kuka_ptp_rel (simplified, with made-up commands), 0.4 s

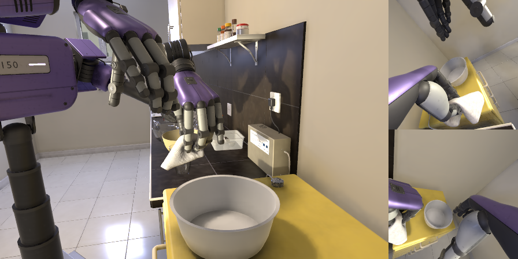R joints 102 14 -79 91 -116 94 -107, 799 24 1293, 0 -1 -100, 100 0 0, 168, tips 26 -19 216, 37 182 218, 7 183 219, -22 184 213, -49 181 180. L joints 56 32 -35 107 52 -92 17, 790 228 1121, 0 0 -100, -87 50 0, 13, tips 25 -54 218, 36 -89 220, 7 -97 220, -22 -88 213, -49 -155 191. Torso joints 550. Camera 1265 -392 1367, -57 78 -25, 81 58 -4

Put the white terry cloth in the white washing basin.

R: PTP_REL {A1 -0.20, A2 8.67, A3 0.78, A4 9.07, A5 1.67, A6 0.78, A7 0.20}
L: PTP_REL {A1 7.40, A2 -5.73, A3 -1.70, A4 -9.04, A5 -0.01, A6 -1.47, A7 -1.94}
L: GRIP(0.3)
